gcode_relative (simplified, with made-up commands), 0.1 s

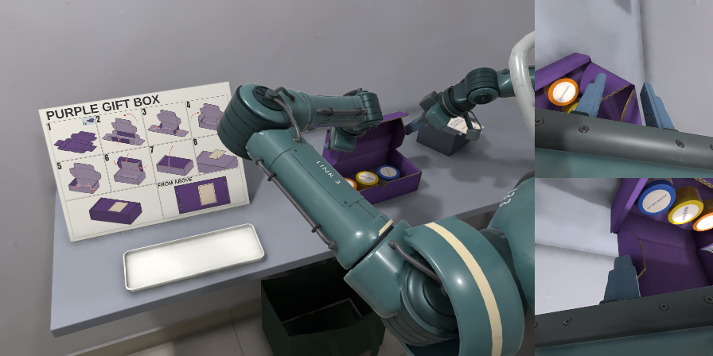R 577 -137 983, 56 31 -77, -59 80 -12, 0. L 587 76 1010, 72 -8 -69, 62 -39 68, 47. Base. Camera -182 501 1569, 74 -26 -62, -34 -94 -1

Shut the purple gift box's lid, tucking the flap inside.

T1 G91 G1 X-6.9 Y-1.1 Z-5.7 A0.0 B0.0 C0.0 S0.5
T2 G91 G1 X-10.1 Y-0.8 Z-5.9 A-0.2 B0.3 C0.1 S46.6
